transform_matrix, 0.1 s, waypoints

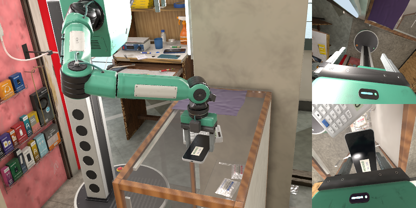R 571 -513 56, 0 -1 -100, 98 -19 0, 73. L 313 107 402, 0 0 -100, 0 -100 0, 110. Camera 737 -1500 723, -27 86 -44, 96 25 -10
right matrix: 0.187 0.982 0.001 0.571 0.982 -0.187 -0.007 -0.513 -0.007 0.002 -1.000 0.056; gripper: 0.073
left matrix: 1.000 0.001 0.000 0.313 0.001 -1.000 0.001 0.107 0.000 -0.001 -1.000 0.402; gripper: 0.110

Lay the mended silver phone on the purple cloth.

right matrix: 0.176 0.984 -0.004 0.559 0.984 -0.176 -0.006 -0.414 -0.007 -0.002 -1.000 0.056; gripper: 0.068
left matrix: 1.000 0.001 0.001 0.314 0.001 -1.000 0.001 0.107 0.001 -0.001 -1.000 0.402
